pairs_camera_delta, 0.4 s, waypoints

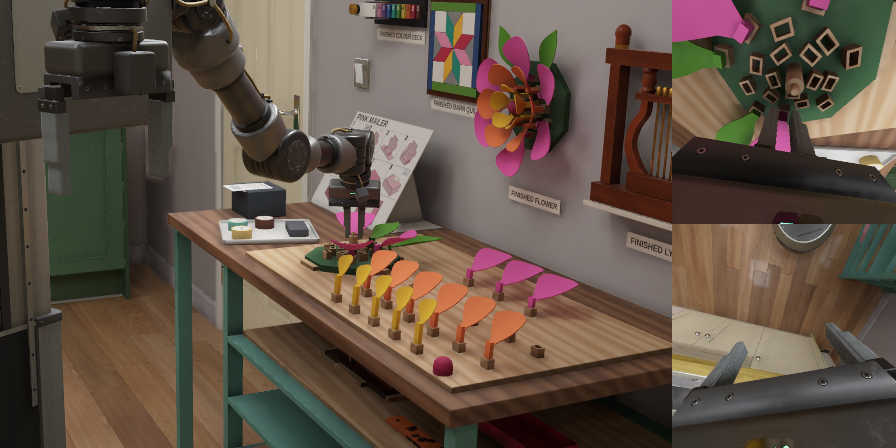R -209 -48 922, -2 97 23, 59 -17 79, 110. L 40 18 2196, 0 89 46, -100 -4 6, 17. Base. Camera 1432, 2 -97 -23

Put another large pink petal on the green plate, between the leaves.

R: position x=+0 y=+0 z=-1 | L: position x=+29 y=-38 z=-38 rotation rx=-0.3 ry=+9.6 rz=+2.6 grip=+5 | base forward=+0 left=+0 turn_left=+0.0
